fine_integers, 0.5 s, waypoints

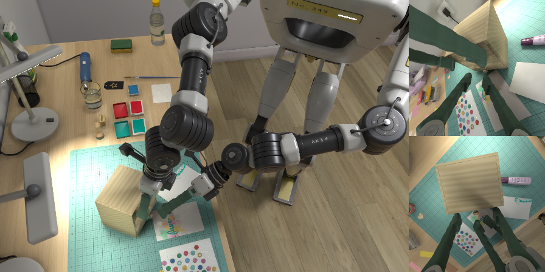R 768 -252 128, 1 -17 -98, -100 -4 0, 80. L 756 -216 80, 56 -58 -59, -73 -2 -68, 28. Camera 1182 35 993, -60 -22 -77, -39 92 5
76837,-25216,12795,21709,-20939,1936,8033,75564,-21602,7993,-16946,21318,-13805,2753

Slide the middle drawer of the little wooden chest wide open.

76848,-25347,12748,21710,-20933,1933,8033,76393,-23242,7317,-16947,21299,-13811,2753
